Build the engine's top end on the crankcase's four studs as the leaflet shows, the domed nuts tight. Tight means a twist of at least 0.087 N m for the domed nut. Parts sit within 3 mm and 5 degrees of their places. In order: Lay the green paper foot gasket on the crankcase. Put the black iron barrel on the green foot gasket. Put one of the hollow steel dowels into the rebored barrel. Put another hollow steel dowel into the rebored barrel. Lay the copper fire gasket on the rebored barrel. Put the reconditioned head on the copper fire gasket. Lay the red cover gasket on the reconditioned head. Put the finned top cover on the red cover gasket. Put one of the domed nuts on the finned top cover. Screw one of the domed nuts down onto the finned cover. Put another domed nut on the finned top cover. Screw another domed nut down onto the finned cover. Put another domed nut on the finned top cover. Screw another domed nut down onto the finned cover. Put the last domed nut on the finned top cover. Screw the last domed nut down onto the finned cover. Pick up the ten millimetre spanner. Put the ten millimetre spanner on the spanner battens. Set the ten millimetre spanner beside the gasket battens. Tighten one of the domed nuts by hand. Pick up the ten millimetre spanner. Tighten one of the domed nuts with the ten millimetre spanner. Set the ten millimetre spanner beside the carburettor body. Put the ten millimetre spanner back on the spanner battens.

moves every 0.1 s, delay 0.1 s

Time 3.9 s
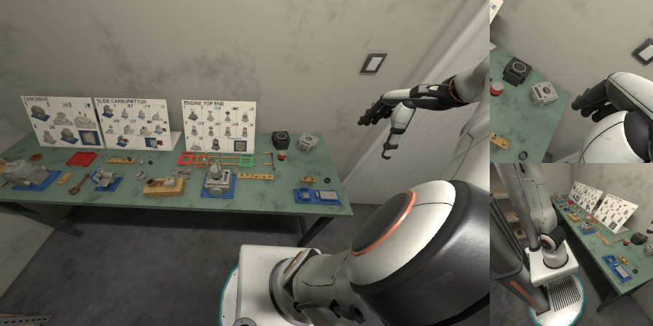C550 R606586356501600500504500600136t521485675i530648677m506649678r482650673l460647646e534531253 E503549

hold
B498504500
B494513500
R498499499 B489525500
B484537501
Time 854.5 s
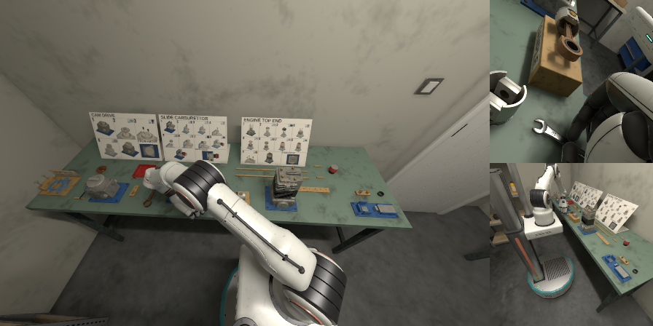C550 R439707344505600498594495466000t524552655i526576657m509563594r485559584l469558576e473585305 E503549

R499500494500505500500
R498500492500506500500
R499500493500505500500
R500499495500503500500
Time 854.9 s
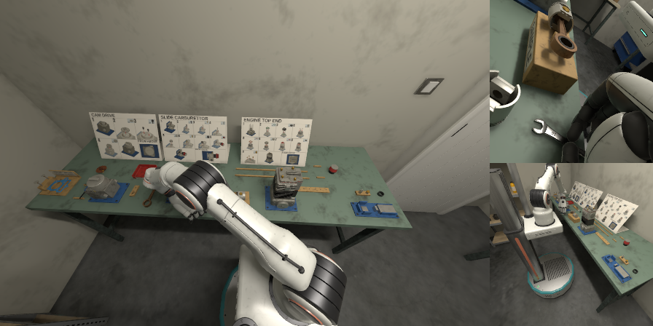C550 R438707342505600498592495461000t524552655i526576657m509563594r485559584l469558576e473586305 E503549

hold
hold
hold
Rt500502500i500499499
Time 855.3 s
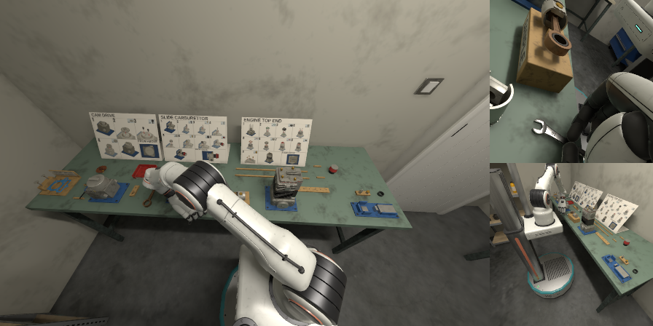C550 R438707341505600498591495458000t524552655i526576657m509563594r485559584l469558576e473586305 E503549

Rt499500500i500499500
Rt500499500i500501500
Rt500498500i500502500
Rt500497500i499503500
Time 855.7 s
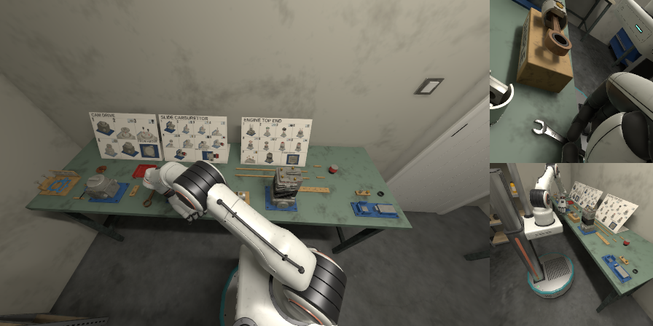C550 R438707341505600498591495458000t524551655i526577657m509563594r485559584l469558576e473586305 E503549

Rt500497500i499504500
Rt501492500i499510500m500500503r500499503l500499502
Ri499510500m500499507
Rt500496500m500499507l500499502
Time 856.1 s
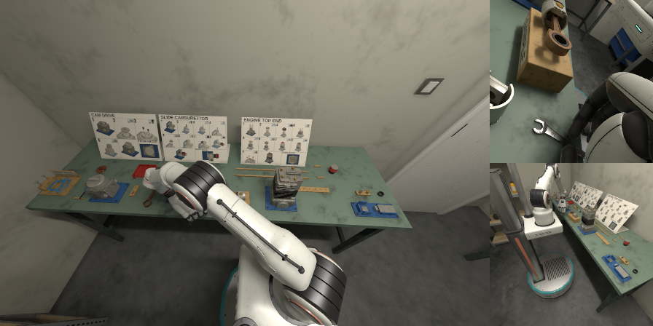C550 R438707341505600498591495458007t524546655i525584657m509563596r486558585l469557577e473586305 E503549

Rm500500507r500500503l500500502
Rt500501500i500501499m500500503l501500502
Rm500500503r500500503l501500502
Rr500500503l501500502
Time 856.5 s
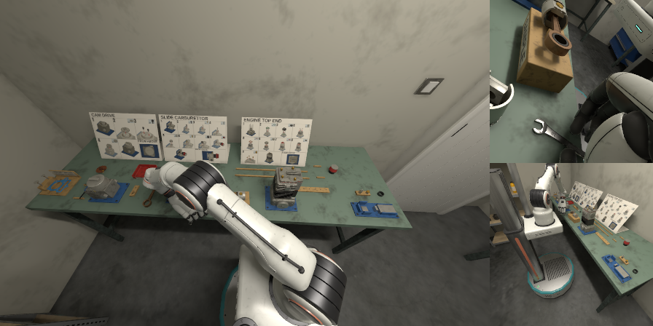C550 R438707341505600498591495458011t524544655i525590657m509562604r486558589l469557580e473586305 E503549

Rr500500503l500500502
Rr500500503l500500502
R501497499r500500503l500500502
R501492499
R500485500l501499501
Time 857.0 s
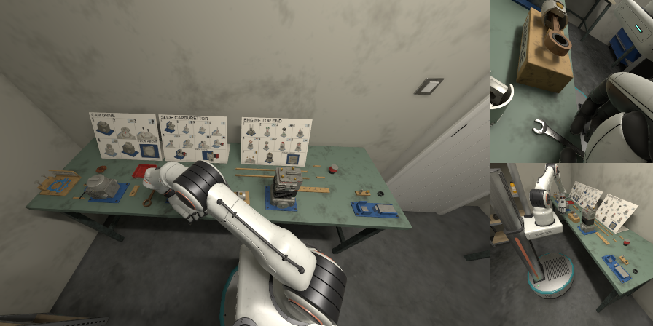C550 R438707341505600498591495458011t524544655i525590656m509562605r486557592l469557582e473585305 E503549

R500479500l501499501
R501474500l501499501
R501478499
R501489499
